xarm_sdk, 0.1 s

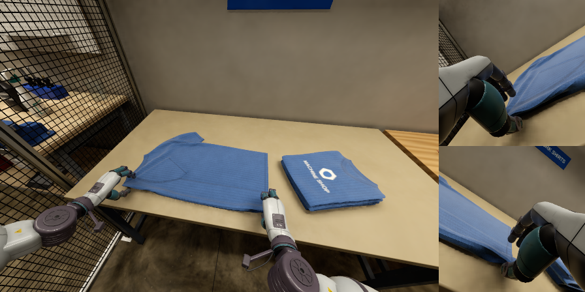R 509 -114 42, 57 0 -82, 82 1 57, 45, tips 21 26 153, 30 91 155, 6 91 154. L 515 478 39, 58 1 -82, -82 -1 -58, 45, tips 21 -25 153, 30 -90 155, 6 -91 155. Base. Head 10 42. Camera 218 15 601, 73 13 -67, 17 -98 0
right.set_servo_cartesian([508.9, -114.1, 41.9, 145.2, 0.1, 90.4])
right.set_gripper_position(320)
right.move_thumb(21.2, 25.6, 153.5)
right.move_index(29.9, 90.6, 154.8)
right.move_middle(5.9, 90.9, 154.2)
left.set_servo_cartesian([514.8, 477.5, 39.0, -144.8, 0.1, -89.5])
left.set_gripper_position(319)
left.move_thumb(21.2, -25.4, 153.2)
left.move_index(29.6, -90.0, 154.5)
left.move_middle(5.8, -90.8, 154.6)
base.move(0.0, 0.0, 0.0)
head.move(10.1, 42.0)

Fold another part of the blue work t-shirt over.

right.set_servo_cartesian([509.4, -114.0, 45.9, 145.2, 0.1, 90.4])
right.set_gripper_position(318)
right.move_thumb(21.3, 25.3, 153.5)
right.move_index(29.8, 91.0, 154.4)
right.move_middle(5.9, 90.8, 154.3)
left.set_servo_cartesian([513.6, 478.8, 42.1, -144.8, 0.1, -89.5])
left.set_gripper_position(316)
left.move_thumb(21.4, -25.8, 153.2)
left.move_index(29.6, -90.7, 154.7)
left.move_middle(6.1, -91.5, 154.3)
base.move(0.0, -0.1, 0.0)
